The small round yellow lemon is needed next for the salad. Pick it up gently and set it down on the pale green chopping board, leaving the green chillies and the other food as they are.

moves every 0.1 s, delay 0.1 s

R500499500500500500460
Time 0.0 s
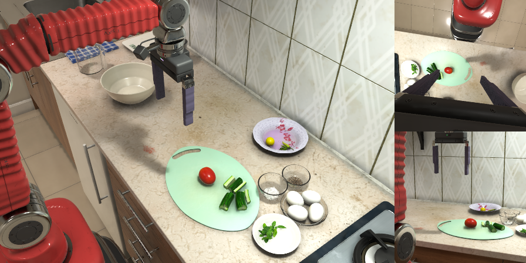C541 R489660456501600500443500582128

R505500502500500500460
R514502506501500499460
R525505511502500498460
R533507514502500497460
R540511518502500496460
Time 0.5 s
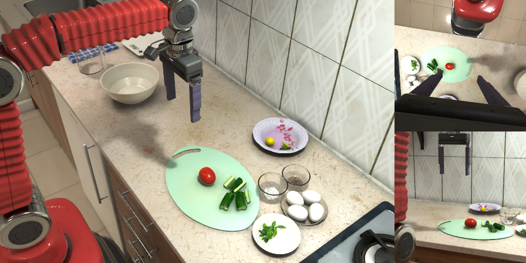C541 R499662460503600502443500582099

R545514520503501495460
R548518521505501493460
R548520521505500492460
R548521520505500492500
R547523520505501492500
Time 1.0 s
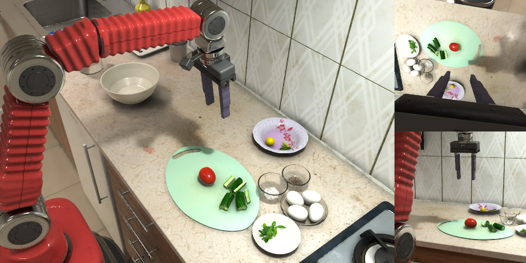C541 R524672471514599509444500583054

R546525520506501492500
R545527520506500492500
R543530518505500493500
R541532518504501493500
R536534517504501494500
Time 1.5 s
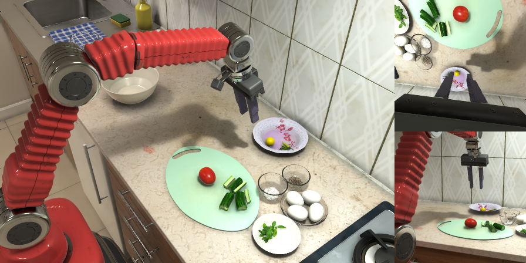C541 R549689482526595517445500583041

R532534515504500495500
R525532511503500496500
R518527509
R511519506
R506512504
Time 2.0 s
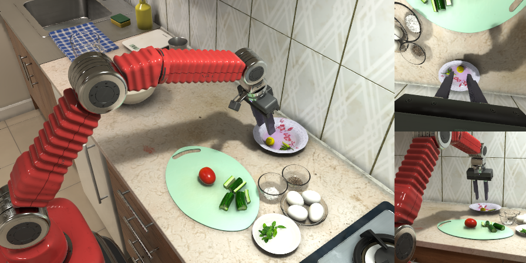C541 R561705488530593521445500583041

R502505502
hold
hold
hold
hold
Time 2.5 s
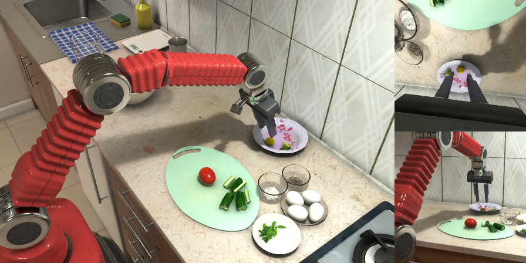C541 R562706488531593521445500583041

hold
R499498499
R499497499
hold
hold
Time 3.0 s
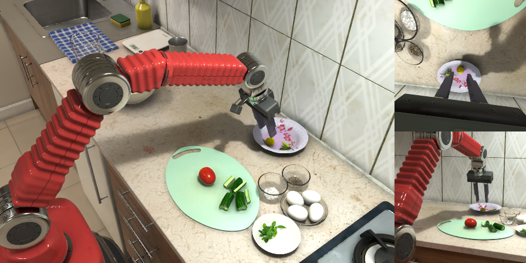C541 R562706488531593521445500583041

R500500500
R502505502
R504510503
R506515504
R507518504500500499500
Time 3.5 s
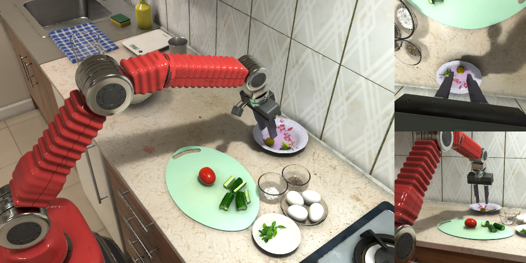C541 R563710489531593521445500583041

R506519504
R506517504
R505514503
R504511502
R503506502
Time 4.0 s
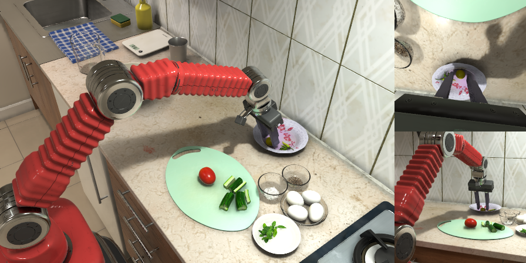C541 R566719491531593521445500583041

R502504501
hold
hold
hold
R499499500500500500497
